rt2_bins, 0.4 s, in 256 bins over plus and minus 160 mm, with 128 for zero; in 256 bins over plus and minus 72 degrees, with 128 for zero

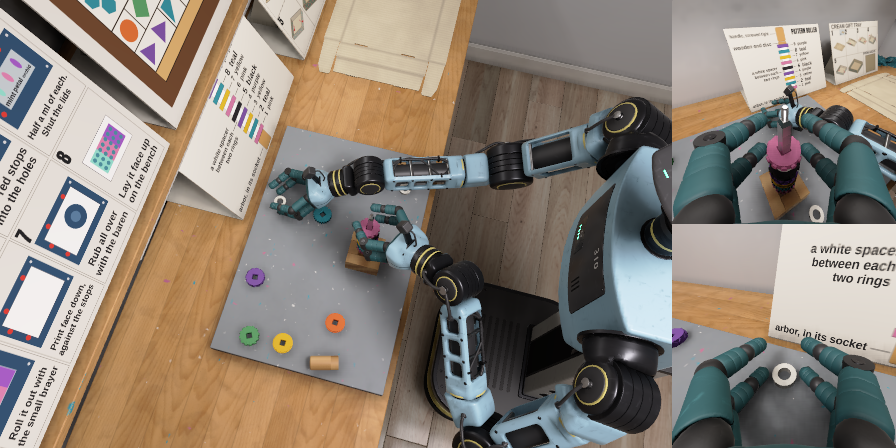R 722 -74 48, 87 32 -37, 34 -94 0, 35, tips 19 -26 131, 19 25 131, -19 25 131, -19 -25 131. L 498 3 220, 80 -46 -38, -50 -87 0, 34, tips 19 25 131, 19 -25 131, -19 -27 131, -19 27 131. Base. Camera 463 433 1264, 9 -37 -93, -97 -26 1

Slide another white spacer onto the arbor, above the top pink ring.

0 128 128 128 128 128 128 176 128 128 128 128 128 128 128 128 128 128 128 128 128 128 125 128 128 128 178 128 128 128 128 128 128 128 130 128 128 127 128 128 128 128
